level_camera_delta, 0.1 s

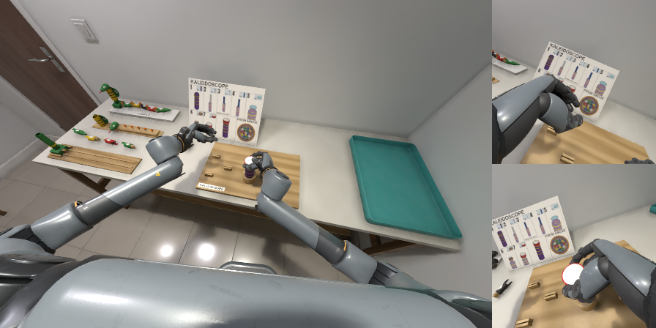R 17 549 409, -67 62 41, 59 10 80, 25, tips 17 18 123, 26 72 125, 6 46 63, -14 43 56. L -134 478 487, 77 57 28, 34 0 -94, 16, tips 17 -31 124, 25 -64 125, 6 -63 124, -13 -40 66. Base. Head 5 54. Camera 706, 0 81 59, 100 0 0

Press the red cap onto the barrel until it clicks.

R501496500500501500485t503534490i497470489m500500500r500500500 L500499499500500500499t500500500i500500500m500500500r500500500 B500500500
